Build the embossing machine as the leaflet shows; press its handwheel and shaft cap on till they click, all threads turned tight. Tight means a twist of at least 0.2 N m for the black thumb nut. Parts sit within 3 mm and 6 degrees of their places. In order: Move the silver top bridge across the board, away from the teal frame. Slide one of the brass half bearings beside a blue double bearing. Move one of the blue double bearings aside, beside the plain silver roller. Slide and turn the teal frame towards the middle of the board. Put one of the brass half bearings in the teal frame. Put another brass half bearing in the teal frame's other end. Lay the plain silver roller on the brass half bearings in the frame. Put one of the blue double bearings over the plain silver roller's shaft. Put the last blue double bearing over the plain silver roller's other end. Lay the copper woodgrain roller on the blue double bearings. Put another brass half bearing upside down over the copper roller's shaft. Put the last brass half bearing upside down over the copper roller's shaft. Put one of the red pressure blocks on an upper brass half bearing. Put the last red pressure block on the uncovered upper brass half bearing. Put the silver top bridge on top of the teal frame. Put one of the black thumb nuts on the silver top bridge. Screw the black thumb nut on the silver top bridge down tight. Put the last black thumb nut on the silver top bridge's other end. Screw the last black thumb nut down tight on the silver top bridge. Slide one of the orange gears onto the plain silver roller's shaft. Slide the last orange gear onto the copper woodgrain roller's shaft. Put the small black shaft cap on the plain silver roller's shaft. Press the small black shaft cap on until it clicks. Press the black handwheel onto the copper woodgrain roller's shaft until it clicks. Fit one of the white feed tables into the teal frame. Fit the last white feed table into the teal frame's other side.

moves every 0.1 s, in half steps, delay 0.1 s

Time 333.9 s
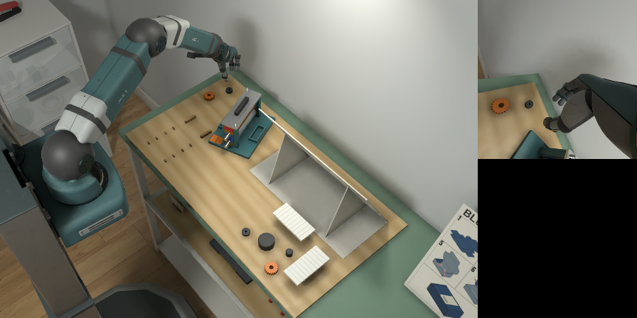C552 R488836606508600496538500592038t515520624i521573625m504574625e442728521

R488574538t500496501i500504501
R491558530500498500500
R495532517
R497512505502500500500
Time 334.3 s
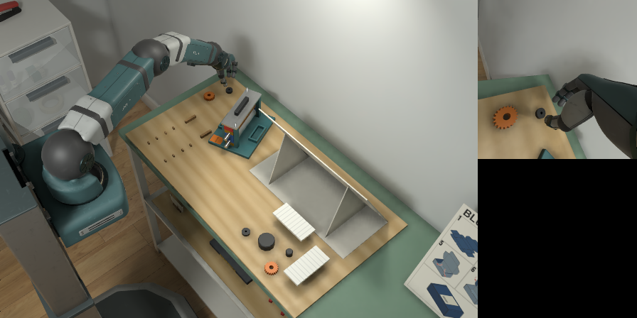C552 R486851615508600496536501593034t515523624i521571625m504572625e441747525

R500500500
Rt500499500
hold
hold
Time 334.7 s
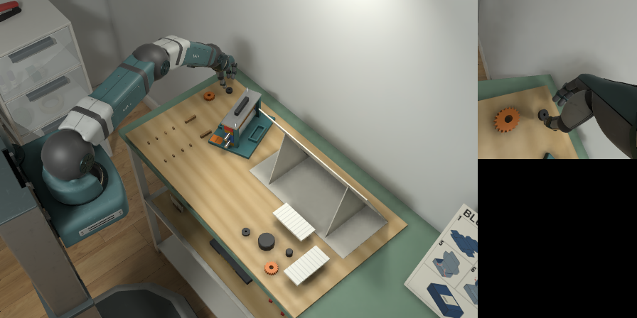C552 R486853615508600497536500593036t515521624i521572625m504572625e441749525

R502514500
R504528497
R503538495
R504538497
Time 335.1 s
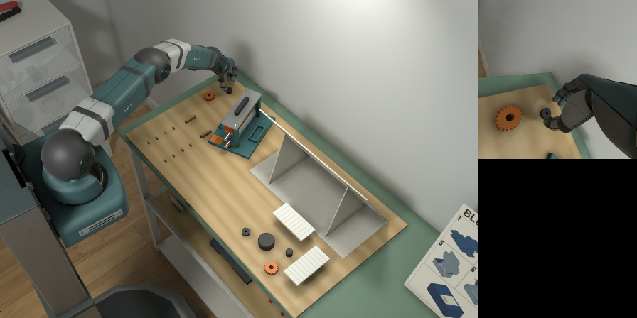C552 R486856615508600497536500593036t515521624i521572625m504572625e441752525

R504534497
R502526498
R502514500
R500504500
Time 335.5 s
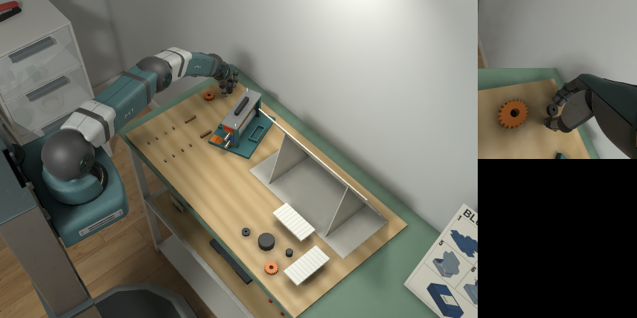C552 R487863615508600497536500593036t515521624i521572625m504572625e441759524

hold
Rt500505500i500495500m500496500
hold
Ri500495500m500496500
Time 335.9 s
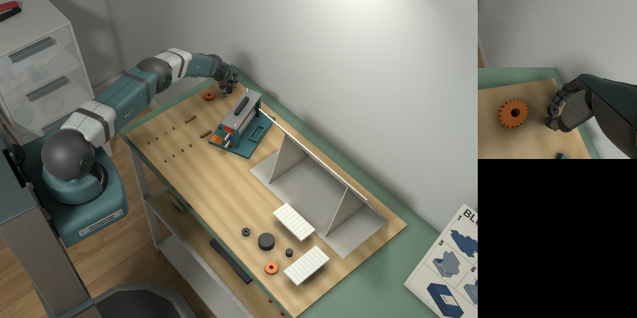C552 R487863615508600497536500593032t515523624i521570626m504570625e441760524

Rt500504500i500495500m500496500
Ri500495500m500496500
Rt500503500i500494500m500496500
Rt500504500i500494499m500496500
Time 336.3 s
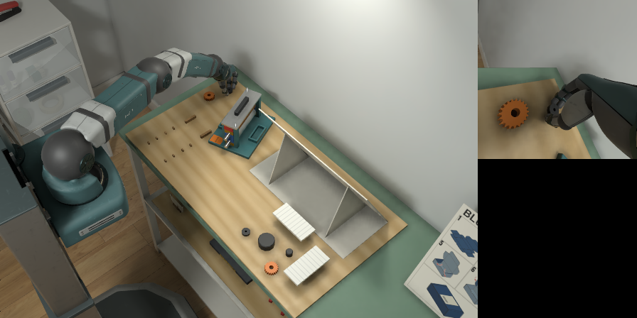C552 R487863615508600497536500593022t515527624i521564626m504565625e441760524

Rt500499500i500500499m500496500
Rm500496501
Rm500496501
Rt500506499i500498500m500500499
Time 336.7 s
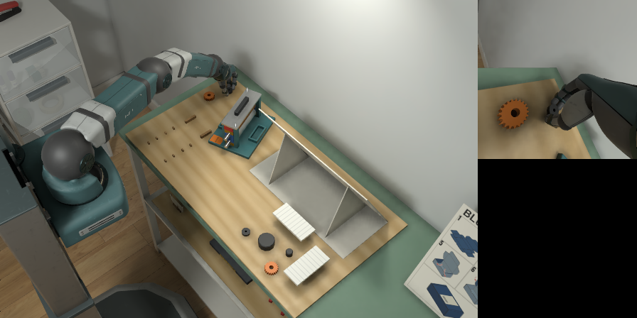C552 R487863615508600497536500593021t515526624i521564625m504561626e441760524

Rt500511498i500495499m500500498
Ri500495499
Rt501510498i500493499m500497499
Rt501511497i499492498m500496499
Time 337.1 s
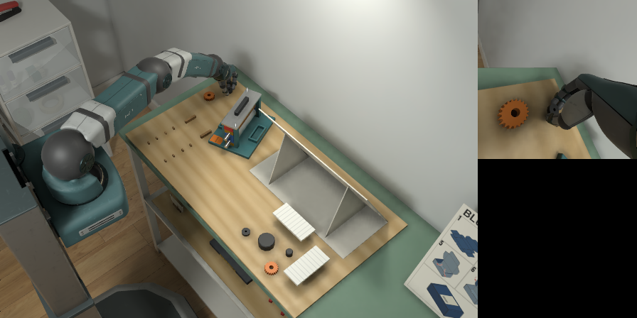C552 R487863615508600497536500593019t515529624i521563625m504562625e441760524

Rt502512497
Rt502513497i499491497m501495498
hold
R502492500
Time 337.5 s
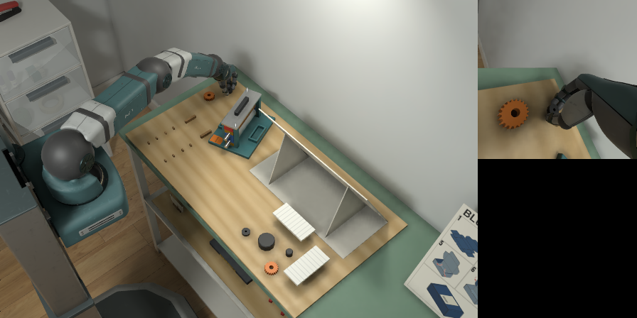C552 R486863615508600497536500593018t515529624i521562625m504561625e441760524

R502484500
R500476500
R500472500
R500472500
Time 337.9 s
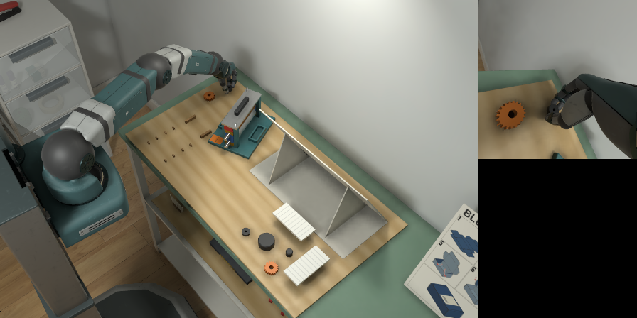C552 R487859615508600497536500593018t515529624i521562625m505561625e441757524

R500476500
R500486500
hold
hold
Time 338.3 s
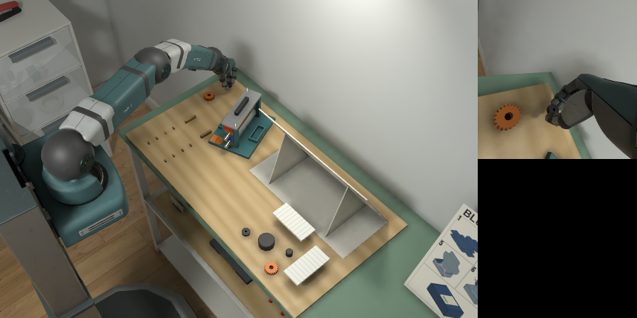C552 R487855615508600497536500593018t515529624i521562625m505561625e441752525

hold
B502500501
B508500501
B511500500
B508500500
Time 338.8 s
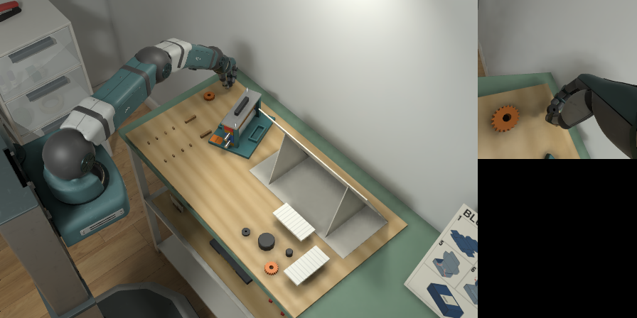C552 R488855616508600497536500593018t515529624i521562625m505561625e442752525

hold
hold
hold
hold
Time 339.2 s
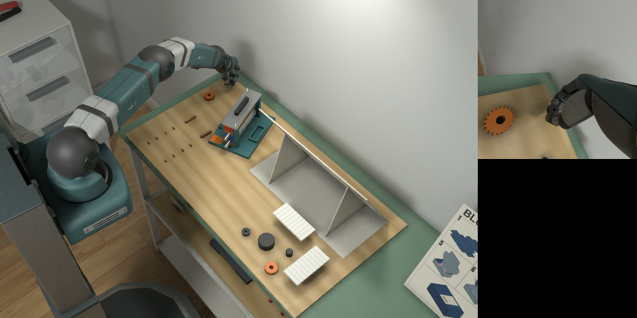C552 R489855617508600497536500593018t515529624i521562625m505561625e444752527

hold
hold
hold
hold
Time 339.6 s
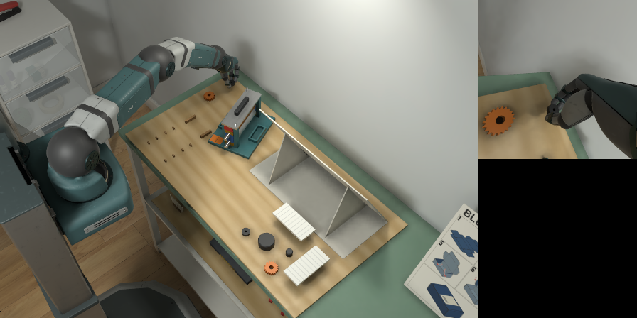C552 R489855617508600497536500593018t515529624i521562625m505561625e444752527

hold
R503476491500500500500
R508450485500502500500
R511426478500504500500t501514496i500490497m500496499
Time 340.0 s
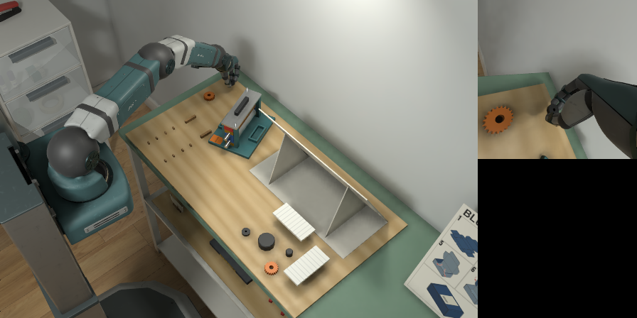C552 R489852616508600497537500593018t515529624i521562625m505561625e444750526

R513418471t500513496
R516412465500504500500t501514496
R519418458500506500500t501516495i499489496m500495498
R525436445498508500500t502517495i499488496
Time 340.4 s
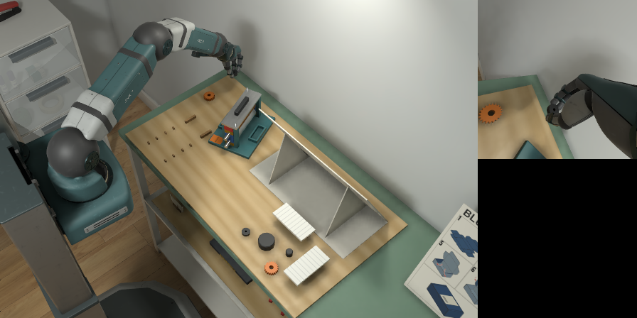C552 R492835610509600497539499592018t515529624i521562625m504561625e445731523

R532454434498510500500t502518495i499487496m500494498
R535476427498512502500
R536492425498512500500t502515495i499489496m500495498
R530504438498510500500t502513496i500490496m500496498
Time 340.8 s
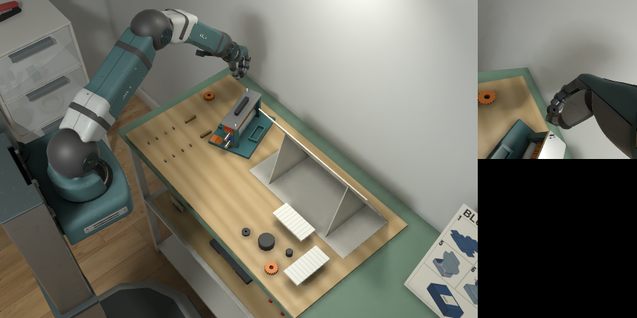C552 R498827596508600496546500589017t515529624i521562625m504561625e447717517

R525508453500508500500t502513497i500491497
R514510473m500497499
R506510489
R501506496498500500500
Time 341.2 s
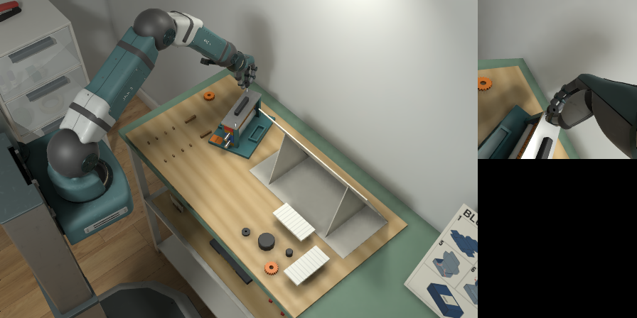C552 R502829588508600496550500587018t515529625i522562625m504561625e450713513

R502502498
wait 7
R502500500
hold
hold
hold
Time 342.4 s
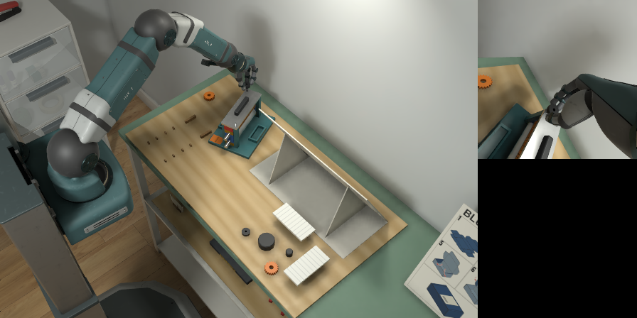C552 R503829587508600495550500587018t515529625i522562625m504561625e450714513

R502500500
R506504499
R506506497
hold
R500502500
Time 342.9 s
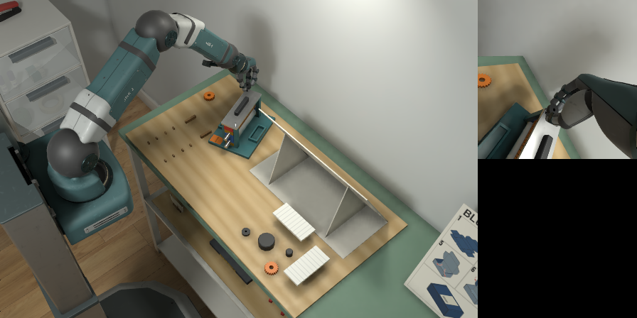C552 R503830587508600495550500586018t515529625i522562625m504561625e451715513

R500504502
hold
R500502500
R500504500
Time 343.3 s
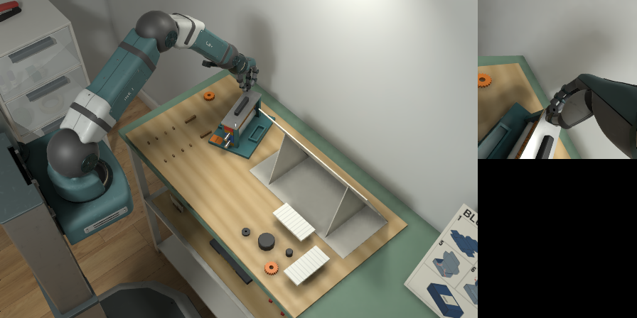C552 R503831587508600495550501586018t515529625i522562625m504561625e451715513

R502506500
R502508500i499490497
R500510500
R500510500t501515495i499489496m501496498
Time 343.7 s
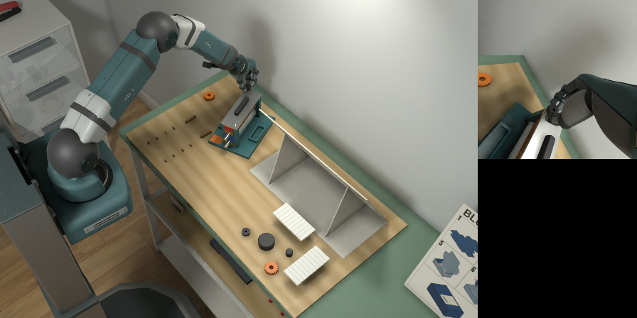C552 R503832587508600495550500586018t515529625i522562625m504561625e451716514

R502508500t501513496i499491497m501497499
Rt502516496i499490497
Rt502518495i499489496m500497499
Rt502520494i499488496m500496498
hold
hold
Rt502519494
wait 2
R502504500505512507500
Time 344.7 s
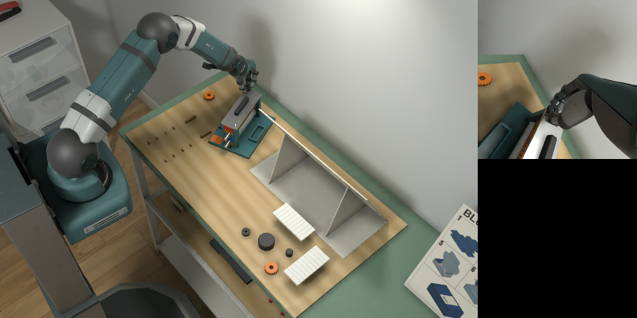C552 R503833587508600495550500586017t515528624i521561625m504560624e451717514

R504502497511524514500
R506502497511528516500
R506504497513528516500
R506504497513530516500
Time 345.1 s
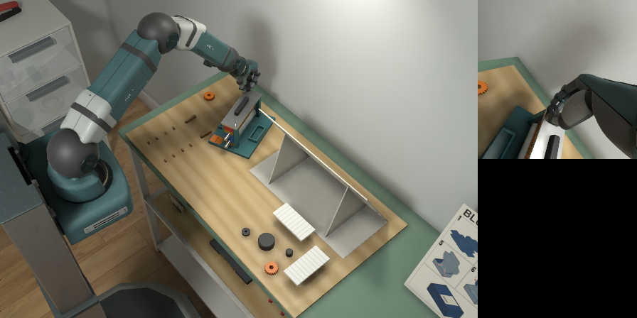C552 R503832587500600500561500579017t515529624i521561625m504560624e452716513

R503502495515530516500
R503504495514528514500
R503504495516528513500
R503504495516528513500t502517495i499489496m500498500
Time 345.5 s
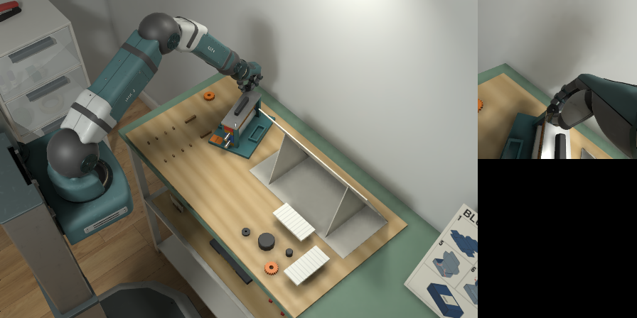C552 R504833587490599511576500565017t515529624i521561625m504559624e452716513

R503504495518528513500t502519495i499487496m500497500
R501504496520528513500
R501504496520526511500t502514496i499490496m500498499
R501504496511516506500t501505499i500497499m500499500
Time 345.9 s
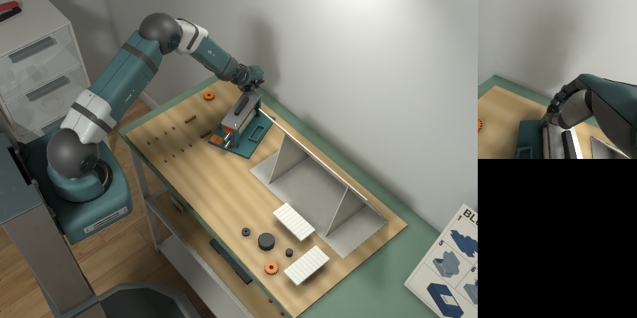C552 R504833586485595527587500548017t515528625i521561625m504560624e453716512

R502504498505506503500t500499500i500501500m500501500
Rt500497500i500503500m500504500
R500502500t500496500i500505500m500506500
Rt500492500i500510500m500511501
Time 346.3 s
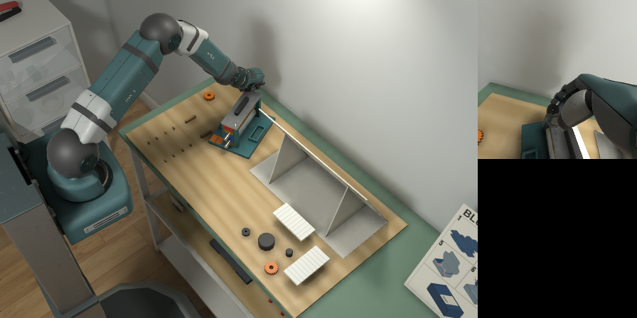C552 R504833586485593533591500542021t515526625i521563626m504561624e453716512

Rt500495500i500508500
Rt500498500i500504500m500507501
Ri500501500
Rm500501500
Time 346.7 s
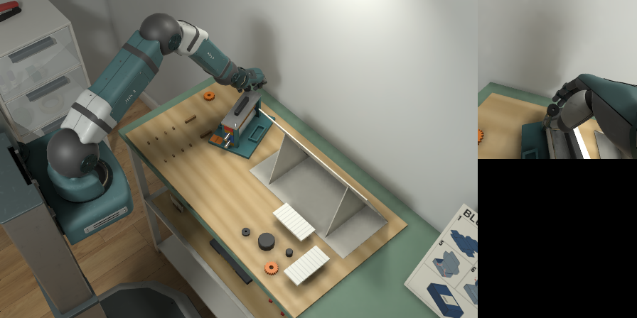C552 R504833586485593533591500542036t515520625i521572625m504571625e453716512

hold
hold
R500484500t500489500i500511500m500511500
R500470500496496499500i500512500m500512500
R497470496479482497500
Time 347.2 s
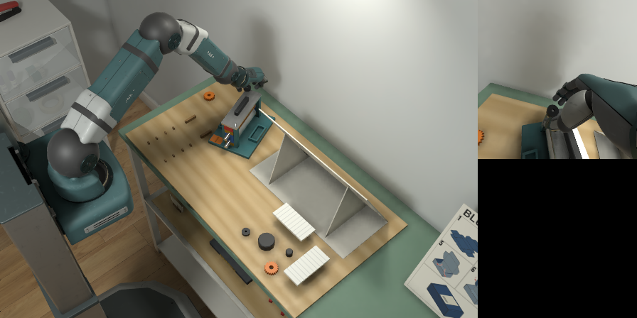C552 R504831586485593533591500542048t515516625i521578626m504578625e453715511

R495484493463464494500
R495490495454452493500
R495492495455448495500t500499500
R495490495455448499500
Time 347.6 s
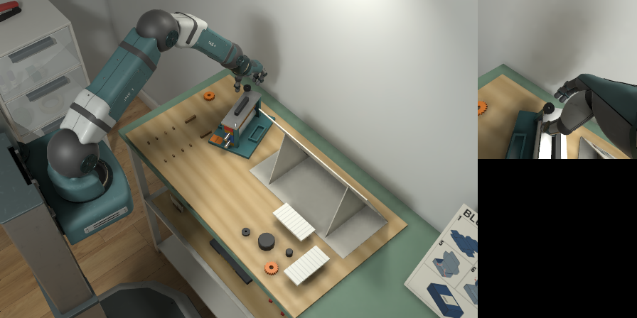C552 R503828584483599503576511564059t515510625i521584625m504584625e452712511

R495490495458446501500
R497490496460444503500
R497490496463442506500
R500492498465442508500
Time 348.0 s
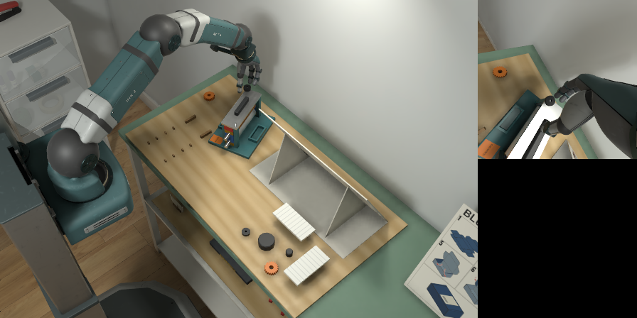C552 R503825582488594468546534582060t515509625i521584625m504584625e453718513

R500492498467442512500
R500494500468442513500
R500496500472444515500
R500500500482464511500
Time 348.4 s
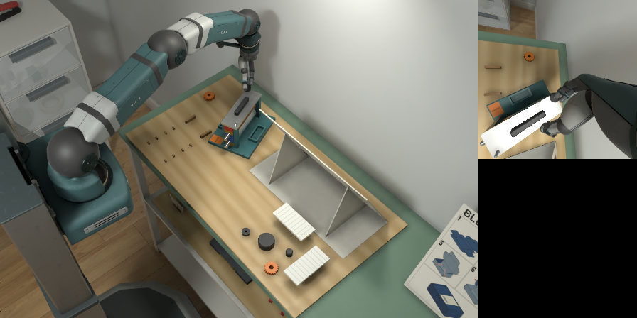C552 R503824581500583444506556583060t515509625i521584625m504584625e454733518

R500504498493486505500
R500512498
R500518500
R500516500
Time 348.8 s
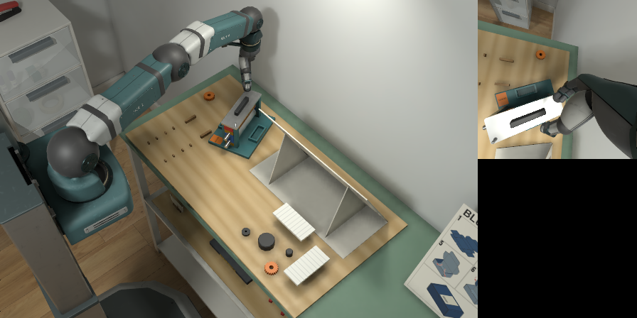C552 R503825580504580440495560580059t515509625i521583625m504584625e455745520

hold
Ri500505500
R501510496i500506500m500504501
Ri500507500
Rm500505501
